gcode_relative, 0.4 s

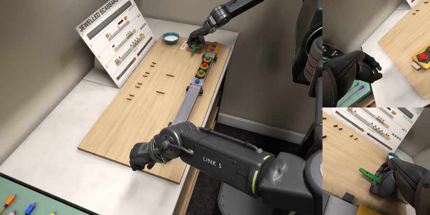R 506 -299 39, 1 20 -98, 100 -7 0, 4, tips 15 26 91, 16 48 92, 5 37 53, -9 36 48, -19 35 43. L 433 430 128, 0 0 -100, -100 0 0, 4, tips 13 -31 104, 20 -48 105, 5 -48 105, -8 -34 55, -18 -33 49. Base. Camera 237 763 744, 28 -64 -71, -93 -37 -3

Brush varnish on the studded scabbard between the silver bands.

T1 G91 G1 X0.0 Y-0.7 Z-15.5 A0.1 B0.1 C0.4 S0.5
T2 G91 G1 X0.0 Y0.0 Z0.0 A0.0 B0.0 C0.0 S3.8
